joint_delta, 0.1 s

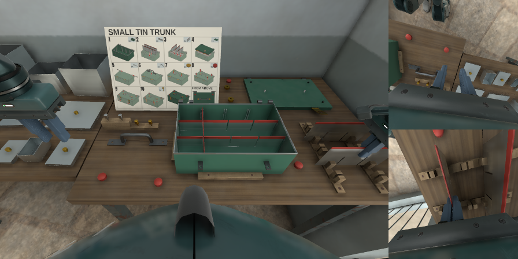R joints 93 85 -102 101 -92 82 -74, 388 -475 878, 0 -1 -100, 100 0 0, 1. L joints -28 116 31 124 110 -78 45, 354 307 990, 0 0 -100, 0 100 0, 30. Torso joints 358. Base. Head 0 48. Camera 108 0 1284, 67 0 -74, 0 -100 0

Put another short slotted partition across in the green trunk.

R507503508504503516500499 L501499500501499499500500 B500500500 E500500
